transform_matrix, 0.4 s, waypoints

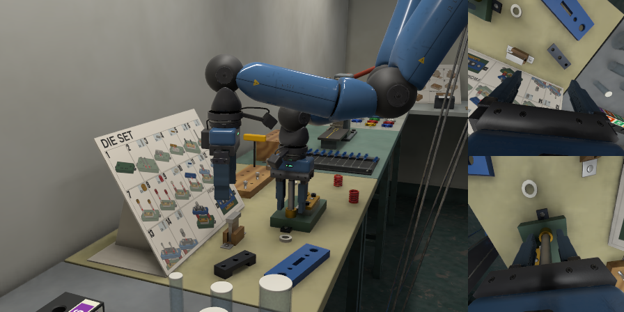R 430 77 53, 0 0 -100, 96 -29 0, 42. L 565 272 162, 0 0 -100, 0 100 0, 94. Base. Camera 440 1158 450, 12 -96 -25, -99 -12 0
right matrix: 0.287 0.958 0.001 0.430 0.958 -0.287 0.000 0.077 0.000 0.001 -1.000 0.053; gripper: 0.042
left matrix: -1.000 0.000 -0.001 0.565 0.000 1.000 0.000 0.272 0.001 0.000 -1.000 0.162; gripper: 0.094
base: 0.000 0.000 0.000

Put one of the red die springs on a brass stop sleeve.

right matrix: 0.287 0.958 0.000 0.426 0.958 -0.287 0.000 0.067 0.000 0.000 -1.000 0.162; gripper: 0.046
left matrix: -1.000 0.000 0.000 0.565 0.000 1.000 0.000 0.271 0.000 0.000 -1.000 0.162
